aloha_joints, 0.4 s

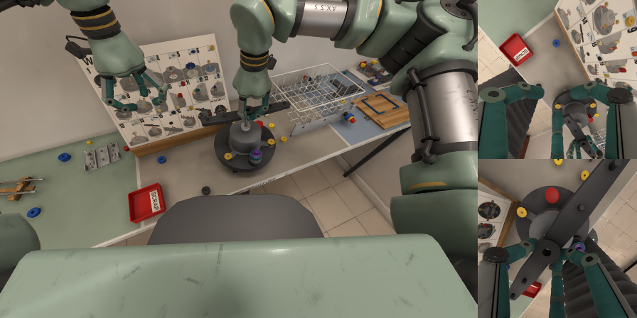R joints 103 21 -90 103 -115 113 23, 460 -49 221, 2 0 -100, -93 -37 -1, 22, tips 0 -42 147, 6 5 145, -6 3 145. L joints 113 45 -90 109 -112 124 40, 440 219 291, 0 -1 -100, 95 31 -1, 44, tips 0 30 132, 26 -15 132, -26 -15 132. Torso joints 397. Base. Camera 96 -2 558, 53 -2 -85, -4 -100 0
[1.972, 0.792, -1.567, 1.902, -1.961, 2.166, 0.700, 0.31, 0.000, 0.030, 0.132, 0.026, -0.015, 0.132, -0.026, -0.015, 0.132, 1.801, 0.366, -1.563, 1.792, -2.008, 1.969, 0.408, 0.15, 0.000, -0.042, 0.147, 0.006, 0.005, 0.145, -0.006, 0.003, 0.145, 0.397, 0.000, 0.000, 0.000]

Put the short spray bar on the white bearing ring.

[1.972, 0.792, -1.567, 1.902, -1.961, 2.166, 0.700, 0.31, 0.000, 0.030, 0.132, 0.026, -0.015, 0.133, -0.026, -0.015, 0.132, 1.786, 0.365, -1.569, 1.837, -2.036, 1.942, 0.423, 0.05, 0.000, -0.017, 0.139, -0.003, -0.013, 0.135, 0.001, -0.011, 0.137, 0.397, 0.000, 0.000, 0.000]
